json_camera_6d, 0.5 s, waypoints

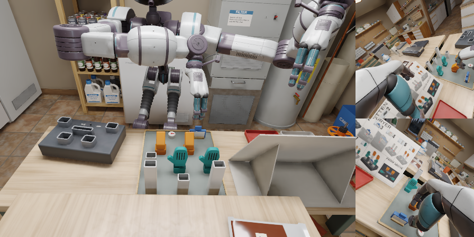R 78 -25 843, -6 83 55, 3 55 -83, 30, tips 22 33 153, 34 83 155, 9 84 154. L 381 -141 664, -5 81 59, 51 -48 71, 119, tips 22 14 152, 30 -130 154, 6 -130 154. Base. Camera 608, 5 -81 -59
{"right": {"position": [0.078, -0.025, 0.843], "rotation": [0.998, 0.033, 0.061, 0.033, 0.551, -0.834], "gripper": 0.030, "thumb": [0.022, 0.033, 0.153], "index": [0.034, 0.083, 0.155], "middle": [0.009, 0.084, 0.154]}, "left": {"position": [0.381, -0.141, 0.664], "rotation": [-0.861, -0.333, 0.383, 0.505, -0.484, 0.714], "gripper": 0.119, "thumb": [0.022, 0.014, 0.152], "index": [0.030, -0.130, 0.154], "middle": [0.006, -0.130, 0.154]}, "base": [0.000, 0.000, 0.000]}

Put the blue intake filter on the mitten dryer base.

{"right": {"position": [0.090, 0.003, 0.862], "rotation": [0.998, 0.023, 0.058, 0.037, 0.543, -0.839], "gripper": 0.031, "thumb": [0.022, 0.032, 0.153], "index": [0.034, 0.084, 0.155], "middle": [0.010, 0.084, 0.154]}, "left": {"position": [0.390, -0.145, 0.665], "rotation": [-0.850, -0.343, 0.399, 0.524, -0.477, 0.706], "gripper": 0.119, "thumb": [0.022, 0.014, 0.152], "index": [0.030, -0.130, 0.154], "middle": [0.006, -0.130, 0.154]}, "base": [0.000, 0.000, 0.000]}
